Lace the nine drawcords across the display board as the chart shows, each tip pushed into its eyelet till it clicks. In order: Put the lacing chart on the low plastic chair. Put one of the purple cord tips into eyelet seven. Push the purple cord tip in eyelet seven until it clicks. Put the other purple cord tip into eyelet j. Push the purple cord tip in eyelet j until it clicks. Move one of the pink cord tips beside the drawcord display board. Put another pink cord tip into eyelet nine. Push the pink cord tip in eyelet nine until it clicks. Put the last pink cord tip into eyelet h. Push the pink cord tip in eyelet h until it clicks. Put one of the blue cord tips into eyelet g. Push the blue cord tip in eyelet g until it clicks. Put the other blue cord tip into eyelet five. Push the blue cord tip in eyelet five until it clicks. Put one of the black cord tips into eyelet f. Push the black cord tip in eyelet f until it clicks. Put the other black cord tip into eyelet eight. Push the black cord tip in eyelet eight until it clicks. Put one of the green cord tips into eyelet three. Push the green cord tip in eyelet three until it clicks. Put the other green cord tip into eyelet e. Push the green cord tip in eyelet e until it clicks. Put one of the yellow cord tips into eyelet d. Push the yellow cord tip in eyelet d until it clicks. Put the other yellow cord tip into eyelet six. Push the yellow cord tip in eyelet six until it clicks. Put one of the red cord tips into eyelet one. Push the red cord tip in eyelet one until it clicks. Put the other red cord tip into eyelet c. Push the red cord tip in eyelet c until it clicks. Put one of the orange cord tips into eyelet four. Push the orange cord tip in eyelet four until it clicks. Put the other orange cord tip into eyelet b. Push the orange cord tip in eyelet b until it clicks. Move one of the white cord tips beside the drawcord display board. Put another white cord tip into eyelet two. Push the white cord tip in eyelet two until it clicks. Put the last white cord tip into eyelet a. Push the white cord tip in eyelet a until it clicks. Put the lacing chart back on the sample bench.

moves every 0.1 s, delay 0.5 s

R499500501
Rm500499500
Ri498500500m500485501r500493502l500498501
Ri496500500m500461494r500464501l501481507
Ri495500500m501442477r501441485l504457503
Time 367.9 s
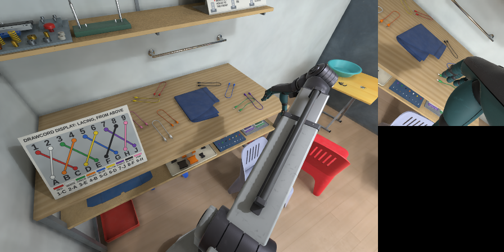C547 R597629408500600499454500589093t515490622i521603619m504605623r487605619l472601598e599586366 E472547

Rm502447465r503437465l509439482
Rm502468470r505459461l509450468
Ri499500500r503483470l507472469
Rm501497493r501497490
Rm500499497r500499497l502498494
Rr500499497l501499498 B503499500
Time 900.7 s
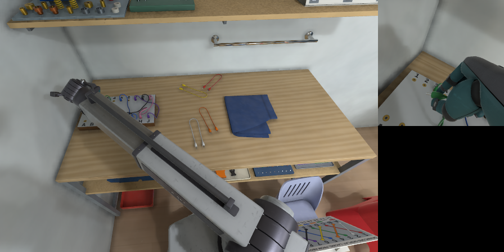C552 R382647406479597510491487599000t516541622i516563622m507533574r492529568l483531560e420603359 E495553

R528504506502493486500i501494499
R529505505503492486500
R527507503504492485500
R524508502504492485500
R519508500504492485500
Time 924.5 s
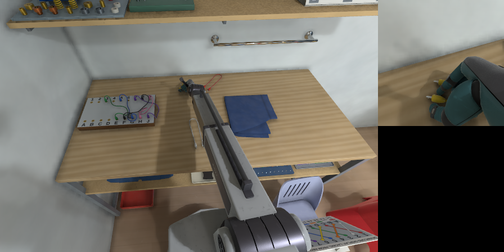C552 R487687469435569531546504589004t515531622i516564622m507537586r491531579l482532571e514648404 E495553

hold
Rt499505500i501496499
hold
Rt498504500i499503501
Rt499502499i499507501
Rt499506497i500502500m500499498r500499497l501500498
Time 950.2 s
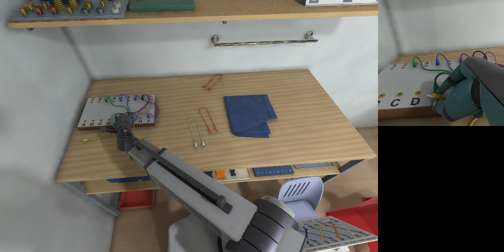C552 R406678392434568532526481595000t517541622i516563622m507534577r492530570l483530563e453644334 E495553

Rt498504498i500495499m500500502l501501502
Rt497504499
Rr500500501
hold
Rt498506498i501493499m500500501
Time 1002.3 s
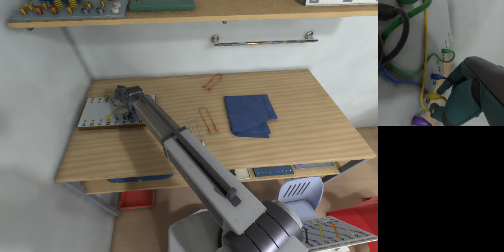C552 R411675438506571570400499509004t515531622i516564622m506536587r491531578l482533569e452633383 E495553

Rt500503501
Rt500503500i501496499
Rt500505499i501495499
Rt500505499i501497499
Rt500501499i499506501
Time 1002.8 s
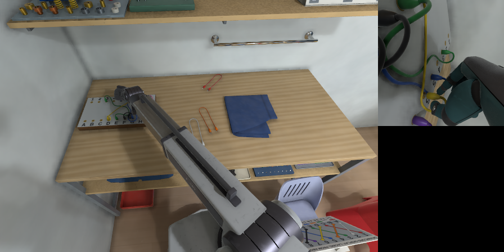C552 R411675437506571570400499509000t515536622i515564622m506536587r491532578l482532570e452633383 E495553

Rt501509496i500497500m500499498r500499498l501500499
Rt502517492i502487497m500498496r500499496l501499496
Rt503523488i504478493m500498496l502499496
Rt502518491i503484495m500498496r500499496l502499496
R502500501t502521491i503481494m500498496r500499496l502500496
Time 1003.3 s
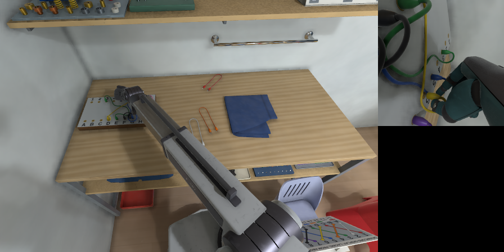C552 R411675437506571570400499509000t515539622i516561622m506537587r491532578l482532570e452633383 E495553

Rt502522490i502479493m500498496r500499496l501499496
R502500501t502523489i502478492m501498496r500499496l501499496
Rt502525487i502475490m501498496r500499496l501499496
R501501502i504475491r500499496
Rt502522490i504479493m500498496r500499496
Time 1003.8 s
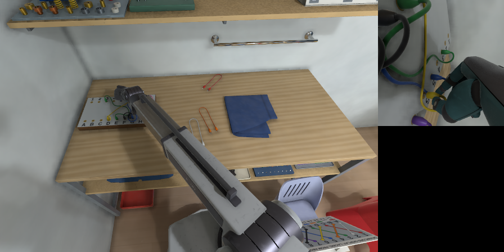C552 R411675437506571570400499509000t516543620i518561622m506536584r491530575l483531566e452633383 E495553

R501502501t501519491i502482494r500499496l500501499
Rt502522490i503479493r500500496l500501499
R501503501t502524487i502476491m501499496r500500496l500501499
R501503501t503526487i505475491l500501499
R502504501m501499496r500500497
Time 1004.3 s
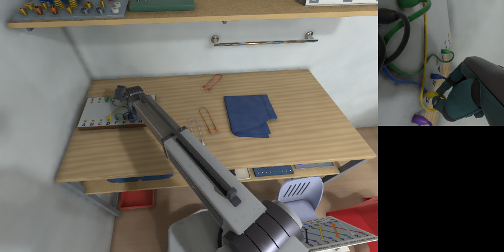C552 R412675438506571570400499509000t516544621i516561622m506536583r492529569l484530559e452633383 E495553

R502505501m500499496r500500497
R501506501
R501506502
R502507502
R502508502499500499500
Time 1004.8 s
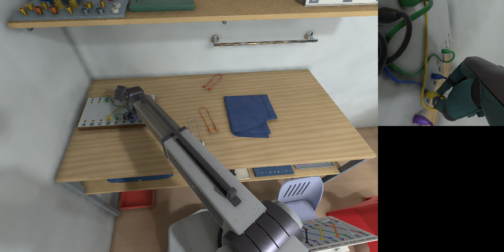C552 R412675438506571570400499509000t515544621i516561622m506536581r492528566l483531557e452633383 E495553

R502508502
R502508501
hold
hold
hold
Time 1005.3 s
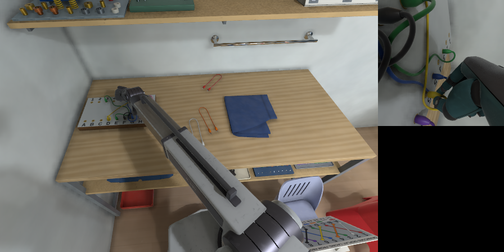C553 R411680434505571570400499509000t514545621i516562622m506537581r492528564l483531556e451639380 E495553

R501502501m501499497
R501500501t503515492i503481494m501499499r500501502l500500502
Rt501498499i501494499m500499503r500501506l500500506
R502500501t500488500i500502500m500500504r499503512l500501509
R502495499t500486501i500503501m500500502l500500508
R502489496t500487501m500500502l499500505
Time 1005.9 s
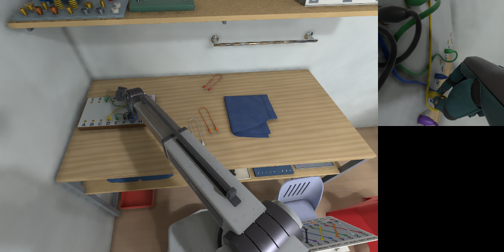C553 R411681434506571570400499509000t515544621i516562622m506537581r492528564l483531556e452639380 E495553

R504481494499500500500t500495501m500500503r500501503l499501506
R510476495498501500500l499501505
R524477502496504500500r500500501l500501504
R537482511494506500500
R545488518493507500500
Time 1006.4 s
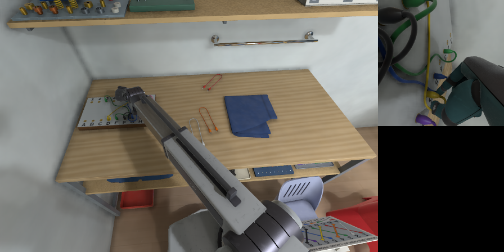C552 R412675437506572570400500509004t515531622i516564623m506537584r491531576l483531565e452632382 E495553

R549494520492507500500
R550496520492507501500
R551496519492507501500
R551497518492507501500
R551497517493508501500
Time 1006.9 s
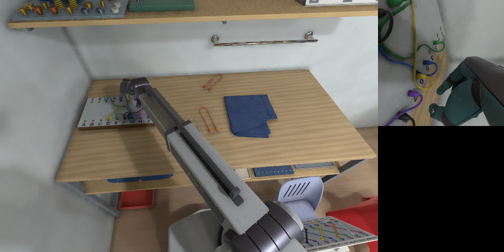C552 R427664439511577563401501517005t515531622i516565623m506536587r491532578l482532570e463621385 E495553

R552497517493508501500
R552497517492507501500
R552496516492507501500
R552496516493508502500
R552497515493508502500
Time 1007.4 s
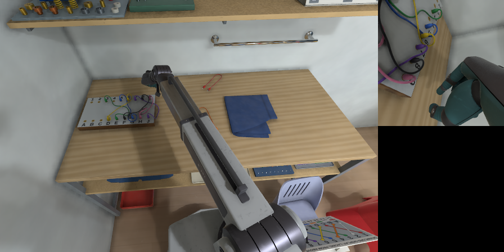C552 R455663449517586549405502530005t515531622i516565623m506536587r491532578l482532570e484616396 E495553

R553497515493507502500
R553497514493507502500
R553497513493507502500
R553497512493508503500
R552498511493508503500
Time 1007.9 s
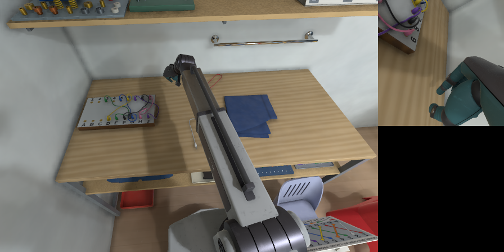C552 R483661457519592533410503543005t515531622i516565623m506536587r491532578l482532570e506612407 E495553

R550503509493507503500
R546510508494506502500
R532519506496504501500
R518524504498503501500
R509521502
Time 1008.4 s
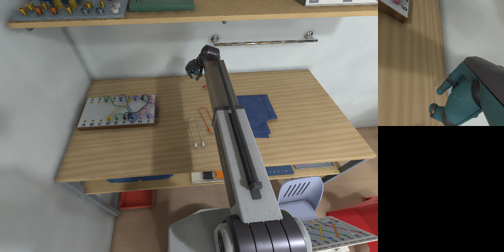C552 R512660463517597518416505554005t515531622i516565623m506536587r491532578l482532570e531609417 E495553

R503515501
R500507500
R500502500
hold
hold
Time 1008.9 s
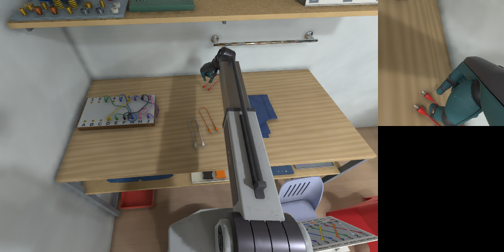C552 R527670465515598510420506560005t515531622i516565623m506536587r491532578l482532570e544617422 E495553

R503506503
R505514505500499500500
R507521508
R509524509500499500500
R508523507
R506519505500499499500
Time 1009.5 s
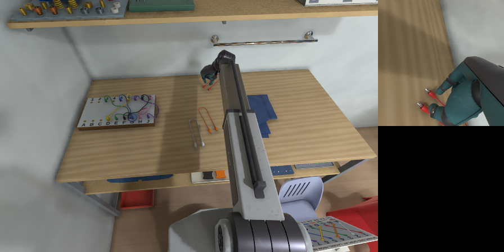C552 R528674466516598510420506560005t515531622i516565623m506536587r491532578l482532570e544619422 E495553

R503513503
R501508501500500500500
hold
hold
hold
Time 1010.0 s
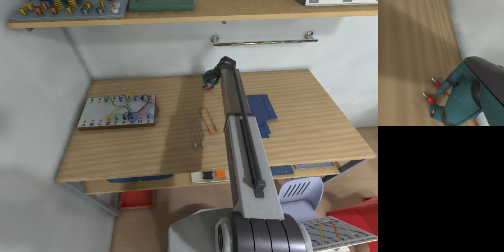C552 R531684469516598510419507558005t515531622i516565623m506536587r491532578l482532570e547629426 E495553

R501500500
R501501500
R500502500
R500502501
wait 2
Rt500504500i500497500
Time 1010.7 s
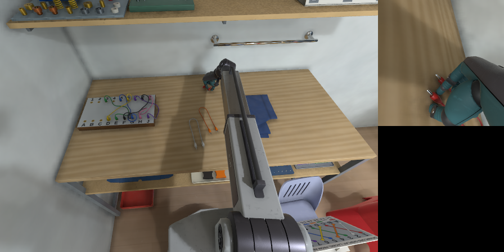C552 R532687470516598510419507558005t515531622i516565623m506536587r491532578l482532570e547631426 E495553

Rt500506499i500495499
Rt500506500
Rt500505500i501496499
Rt500504500
R500502500t500502499m500500499
Rt501507497i501495499m500499496r500499496l501500498
Rm500498496l502499496
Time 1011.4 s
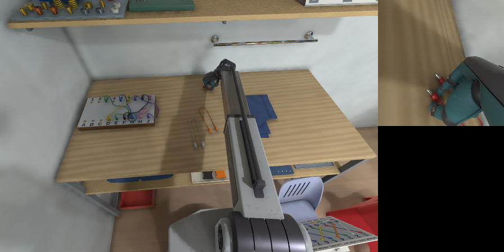C552 R532687470516598511419507558000t515535622i516560622m506536587r491532578l482532570e547632427 E495553

Rm500498496r500499496
Rm500498496r500499496l502499496
Rm500498496r500499496l501499496
Rm500499496r500499496
Rm501499496r500499496l501500497
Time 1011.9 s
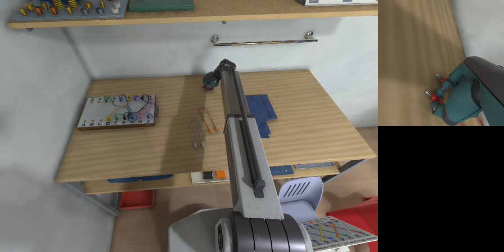C552 R532687470516598510419507558000t515537622i517559622m506536584r491531576l482532568e547632427 E495553

Rm501499496r500499496l501500498
Rm500499496r500499496l501500498
hold
R500501501t502505498m500500497r500500496l500501499
R500500501
R501499500
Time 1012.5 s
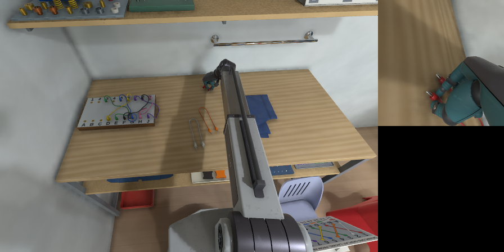C552 R532687470516598511419507558000t515537622i517559622m507532576r492529570l484530561e547632427 E495553

R501498500
R500497500i500496499r500500497
R500494500t500503499i499498499m500500502r500500499l501500502
R500490500m500501503r500500501l501500503
R499484499499501501500m500501504l500500504
R497477496498502501500r500501502
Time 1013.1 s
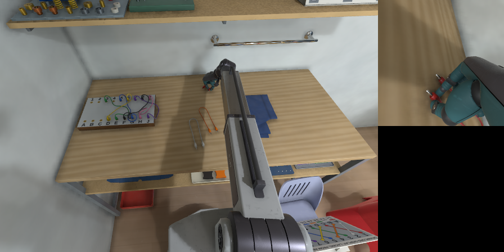C552 R532686470516598510419507558000t516537621i517559622m507533573r492529567l483531559e547631426 E495553

R492471491497505503500
R485469485495510505500
R480470480493513507500
R479472478492514508500
R478474476493514509500i500496499m500500501l501500501
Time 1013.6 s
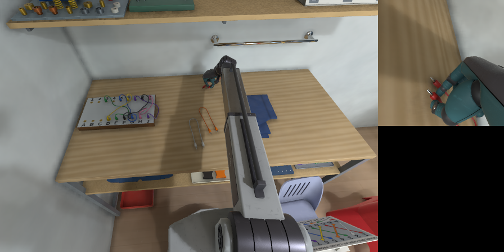C552 R531679469515598509420507559000t516537621i516560622m507533577r492529569l483531561e547625426 E495553

R478475475493514510500i500495499
R478475475493514510500t500504499i501494499m500500499r499500498l501500500
R478476475494514510500t500505498m500500498r499499497l501500499
R478476474495514510500i501494499m500499497r500499496l501500498
R478475473495514511500t501506498m500499497
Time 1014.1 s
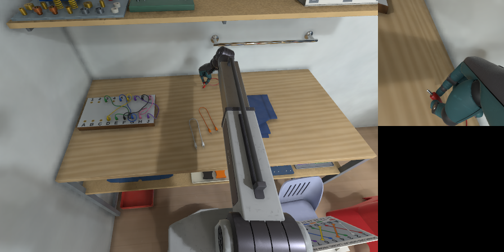C552 R520663457503600495435506576000t516537621i516560622m507533577r492530570l483531562e540611416 E495553

R478475473496514511500r500500497l501500499
R478475473496514511500t501507498i501493498m500500498r500500497
R478476473496514511500
R478475473497514512500
R479476472498514512500
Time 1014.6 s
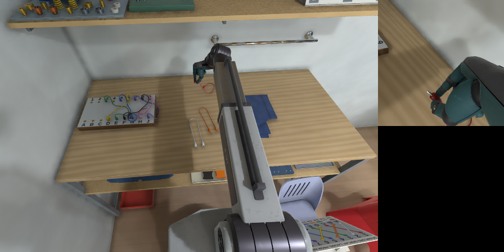C552 R507649442481597487457504590000t515537621i516559622m507533575r492529568l483531560e533602400 E495553

R478476471499514512500
R478476471500514512500
R478475471500513512500
R478475470500513512500
R479475469501514511500
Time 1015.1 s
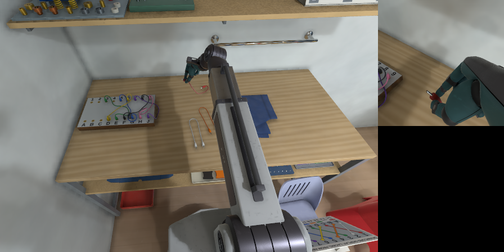C552 R493635427458590491483502599000t515537622i516559622m507533573r492529566l483531559e526594381 E495553

R478472475501513511500
R477465486502511510500
R482466494502508507500
R491475497501505504500
R497482497500502503500
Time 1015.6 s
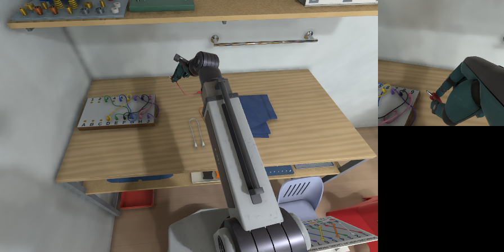C552 R480621411439579506510501599000t515537622i516559622m507533573r492529566l483531559e517589356 E495553

R499484496500501502500t501506499i501495499
R500484496500501501500t500504499i500496499m500500501r499500500l501500502
R499483496500501501500m500500503r499500501l501501503
R500484496500501501500m500501504r499501502
R501484495l500501503
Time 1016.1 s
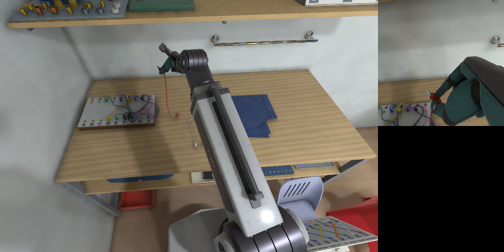C552 R472605406432571517524500597000t515537622i516559622m507533573r492529566l483531559e510580348 E495553

R502484494500500501500
R503484494
R503485495
R502485496
R502481498500501501500
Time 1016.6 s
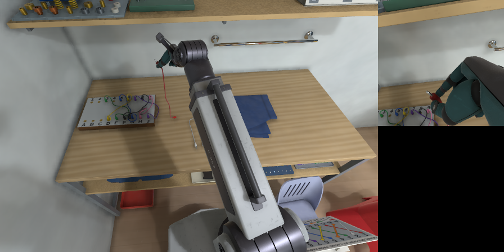C552 R472596403431570518526500597000t515536622i516559622m507533577r492530569l483531561e510573345 E495553

R501474500
R501475500500500500500
R501481501
R501489501
hold
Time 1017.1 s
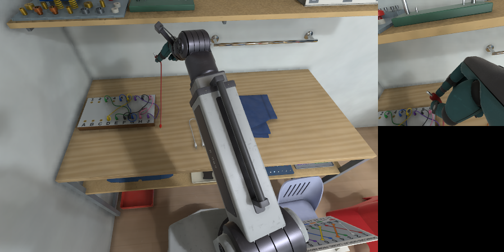C552 R472586400431570519527500596000t515536622i516559622m507534577r492530570l482531562e510566343 E495553

R501499501
R501500502
hold
hold
hold
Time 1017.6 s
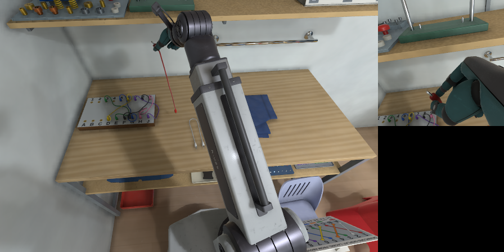C552 R472578400431570519527500596000t515536622i516559622m507534577r492530570l482531562e510558343 E495553

R501501502
hold
hold
hold
hold
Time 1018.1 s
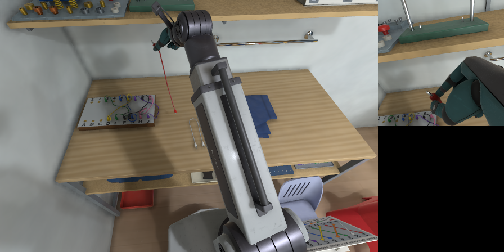C552 R472577400431570519527500596000t515536622i516559622m507534577r492530570l482531562e510558343 E495553

B500501500
B498505500
B496510500
Rt502505498m500500501r500499500l501500502 B493516500
B491522501
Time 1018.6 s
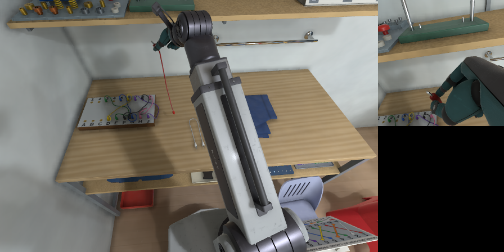C552 R472578400431570519527500596000t515536622i516559622m507534577r492530570l482531562e510559343 E495553

B489528501
B487533500
B485538500
B484542501
Rt500504499r500500499 B482545501
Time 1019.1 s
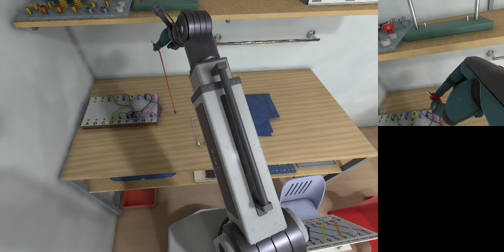C553 R473582397431570519526500596000t516536622i516559622m507534578r492530570l482531563e510563340 E495553

B481547501
B480549501
B480551501
B480552501
B480551500
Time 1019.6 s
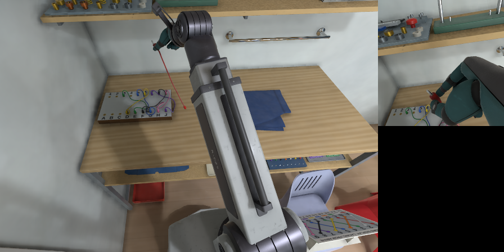C553 R470581396431570519527500596000t516536622i516559622m507534578r492529571l482531563e507562338 E495553

B480550500
B481548501
B482545501
B483542501
B485538501
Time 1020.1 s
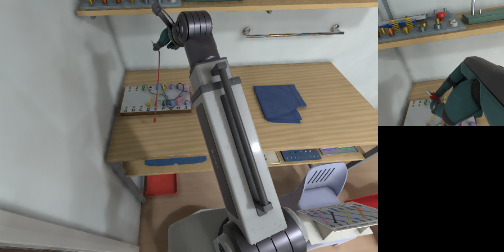C553 R466583393431570519527500596000t516536622i516559622m507534578r492529571l482531563e504563337 E495553

B487534500
B488529500
B490523501
B493517500
B496511500
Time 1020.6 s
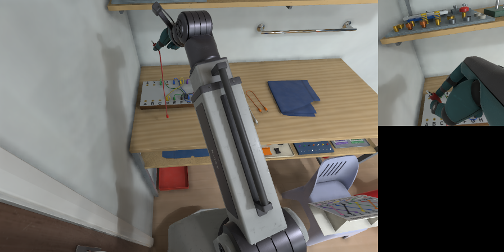C554 R470589394431570519526500596000t516536622i516559622m507534578r492529571l482531563e508570338 E495553

B498505500
hold
hold
hold
hold
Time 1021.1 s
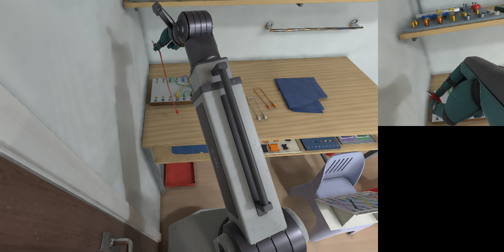C553 R472581399431570519527500596000t516536622i516559622m507534578r492529571l482531563e510562342 E495553

hold
hold
R499500503501500500500
R496500504502500499500
R493500506504500499500
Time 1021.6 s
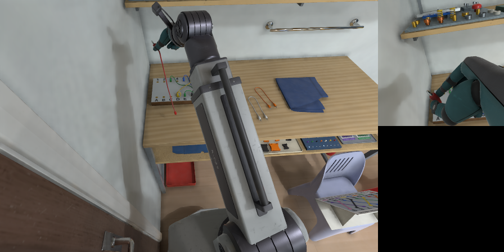C553 R472582399431570519527500596000t516536622i516559622m507534578r492529571l482531563e510562342 E495553

R490499508506501499500
R486499509507501499500
R483500510507500498500t499505498
R482500512507500498500
R481500513507501499500
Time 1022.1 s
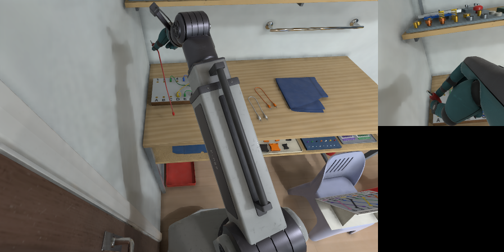C553 R470582401432570522527496596000t516536622i516559622m507534578r492529571l482531563e508563343 E495553

R481500513505501499500
R481500512503500499500
R483500512502500500500
R485500511
R487500510
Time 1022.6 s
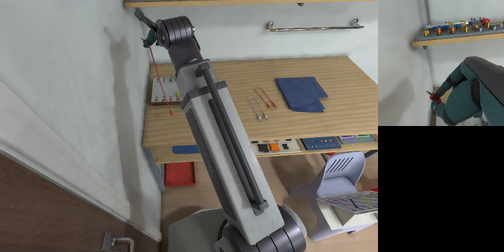C553 R461581406434568531527483595000t514536622i516559622m507534578r492529571l482531563e499566344 E495553

R489500509t502504499
R492499507
R495499505
hold
hold
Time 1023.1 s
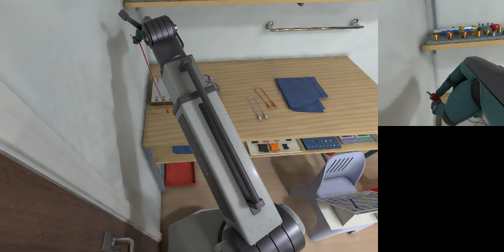C553 R451581412435568534527479594000t514536622i516559622m507534578r492529571l482531563e490566350 E495553

hold
hold
hold
R501507501
R501515501500500499500
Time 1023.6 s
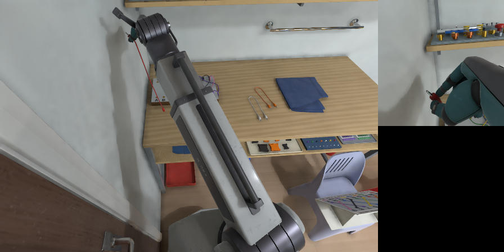C553 R448581414435568534527479594000t515536622i516559622m507534578r492529571l482531563e488566351 E495553

R503523502499500498500
R506530502498500498500
R515536503498499498500
R525539504498499496500
R536534505497499495500
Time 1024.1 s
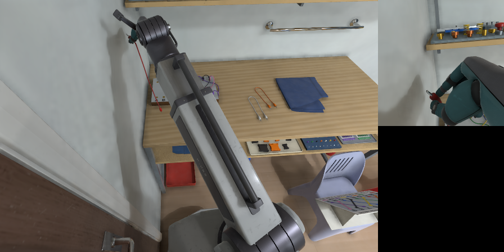C553 R448584414435568534527479594000t515536622i516559622m507534578r492529571l482531563e487569351 E495553

R544526506496498494500
R549522506496498493500t500506498l501500500
R549520506496498493500i501495499m500500499r500500498
R548522506495498492500t500507498i501494499m500499498r500500497l501500499
R547524507495498491500t500507498i501493498m500499497r500500496l501500498
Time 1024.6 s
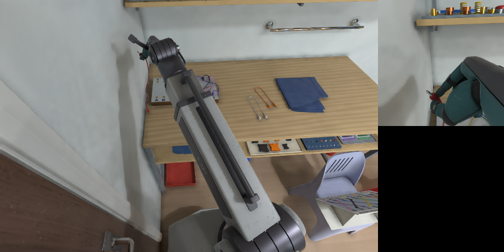C553 R458603415439573530525481595000t515536622i516559622m507534578r492529571l482531563e496582352 E495553

R546526507495497490500t501507498i501492498m500499497l501500498
R545527506495497489500t501508498m500500497r500500496l501500498
R544528506495497489500
R544529506496496489500
R543531506496496488500
